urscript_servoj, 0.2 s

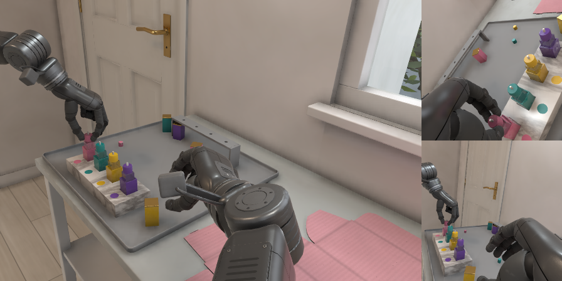R joints 57 78 -54 114 148 -38 -41, 430 -184 159, -9 71 -70, 66 57 50, 36, tips 15 21 124, 21 72 125, 4 72 125, -12 73 122, -28 75 109. L joints 97 65 -88 127 68 -60 37, 456 195 98, -1 1 -100, -87 49 1, 11, tips 16 -34 124, 24 -61 125, 6 -60 125, -10 -41 57, -21 -41 52. Torso joints 185. Base. Camera 149 -551 472, 62 65 -44, 74 -67 5
servoj([0.9921, 1.3554, -0.9387, 1.9921, 2.5747, -0.6688, -0.7087]) # right
rq_move(158) # right
set_thumb([0.015, 0.021, 0.124]) # right
set_index([0.021, 0.072, 0.125]) # right
set_middle([0.004, 0.072, 0.125]) # right
set_ring([-0.012, 0.073, 0.122]) # right
set_little([-0.028, 0.075, 0.109]) # right
servoj([1.6963, 1.1422, -1.5366, 2.2084, 1.1935, -1.0557, 0.6443]) # left
rq_move(225) # left
set_thumb([0.016, -0.034, 0.124]) # left
set_index([0.024, -0.061, 0.125]) # left
set_middle([0.006, -0.060, 0.125]) # left
set_ring([-0.010, -0.041, 0.057]) # left
set_little([-0.021, -0.041, 0.052]) # left
set_torso([0.185])
set_base([0.000, 0.000, 0.0000])

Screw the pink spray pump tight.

servoj([0.9905, 1.3540, -0.9397, 1.9905, 2.5745, -0.6689, -0.7106]) # right
set_thumb([0.015, 0.021, 0.125]) # right
set_index([0.021, 0.072, 0.126]) # right
set_little([-0.027, 0.075, 0.109]) # right
servoj([1.6914, 1.1542, -1.5359, 2.0724, 1.5604, -0.9383, -0.0097]) # left
rq_move(255) # left
set_thumb([0.016, -0.049, 0.120]) # left
set_index([0.023, -0.054, 0.122]) # left
set_middle([0.005, -0.053, 0.122]) # left
set_little([-0.021, -0.042, 0.051]) # left
